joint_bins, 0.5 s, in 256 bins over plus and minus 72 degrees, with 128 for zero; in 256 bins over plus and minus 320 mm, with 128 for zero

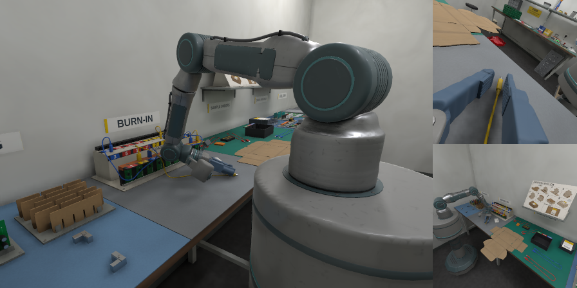R joints 15 73 83 -46 83 -24, 415 -285 824, -75 -54 -39, -62 78 9, 22. Torso joints 244. Base. Camera -19 468 1177, 54 -80 -27, -83 -56 0

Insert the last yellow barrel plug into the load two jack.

128 129 127 128 128 128 62 128 128 128 128
